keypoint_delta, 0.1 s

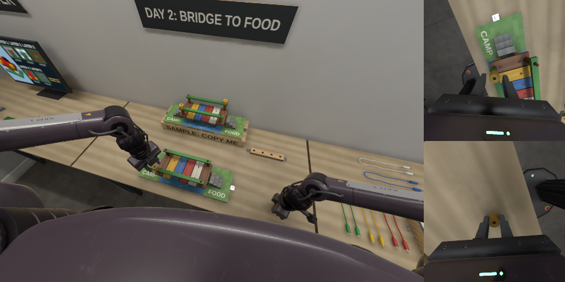R 296 719 109, 0 100 1, -61 1 -79, 22. L -260 584 258, 0 100 0, 62 0 79, 36. Base. Head 8 56. Camera 748, 0 83 56, 100 0 0

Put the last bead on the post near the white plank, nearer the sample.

R474478515488501482514501516 L491483501502501503496501496 B500500500
